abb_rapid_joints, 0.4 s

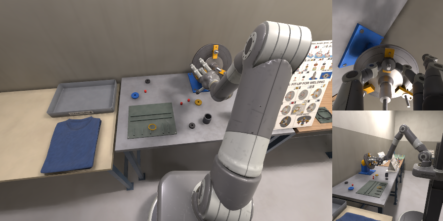R joints 17 37 4 118 142 48 144, 763 -84 1046, 90 9 -42, 30 57 76, 31, tips 0 -26 175, 30 99 175, 0 28 177, -30 99 175. Torso joints 834. Base. Head 0 54. Camera 14 155 1694, 59 0 -81, 0 -100 0
MoveAbsJ [17.5,37.3,4.5,118.1,141.6,47.9,143.8], vmax, fine, tool0;
g_MoveTo 31.0;
Set_thumb [0.0,-26.4,175.2];
Set_index [30.3,99.3,175.0];
Set_middle [0.0,27.9,177.2];
Set_ring [-30.3,98.8,175.2];
Set_torso [833.6];
Set_base [0.0,0.0,0.0];
Set_head [-0.1,53.9];

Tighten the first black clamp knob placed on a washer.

MoveAbsJ [17.7,37.1,4.7,118.2,141.5,47.8,144.3], vmax, fine, tool0;
g_MoveTo 15.6;
Set_thumb [0.0,-4.1,166.0];
Set_index [30.3,99.1,175.1];
Set_middle [0.0,-6.7,162.3];
Set_ring [-30.3,98.6,175.3];
Set_base [-0.2,0.0,0.0];
